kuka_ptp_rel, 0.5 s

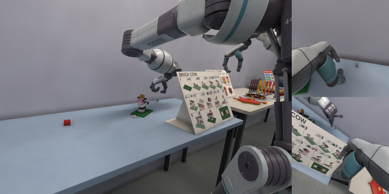R joints 82 55 -55 122 -107 86 -157, 594 -178 338, -17 -14 -98, 78 59 -22, 45, tips 21 26 153, 30 90 155, 5 91 154. L joints 90 39 -94 87 38 -84 134, 828 263 91, 25 -11 -96, -33 -94 2, 16, tips 24 -33 133, 26 -84 135, 9 -54 93. Torso joints 511. Base. Camera -554 477 394, 97 -8 -24, -6 -99 9

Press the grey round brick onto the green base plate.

R: GRIP(44.6)
L: PTP_REL {A1 -2.69, A2 -10.74, A3 3.09, A4 -16.60, A5 0.57, A6 -6.39, A7 14.45}
L: GRIP(16.1)
